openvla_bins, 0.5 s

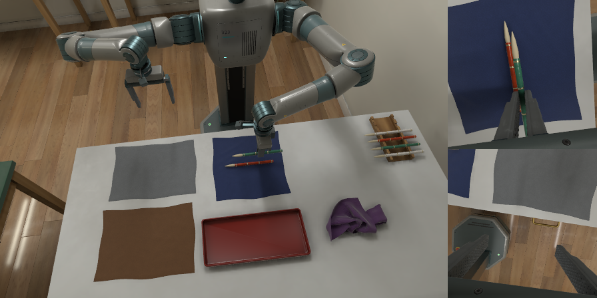R -276 -192 1134, 6 51 86, -99 12 -1, 128. L 150 14 1152, 6 50 86, -9 -86 50, 11. Base. Camera 1934, -6 -51 -86

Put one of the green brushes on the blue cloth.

128 128 128 128 128 128 255 111 143 148 128 128 128 16 128 128 128
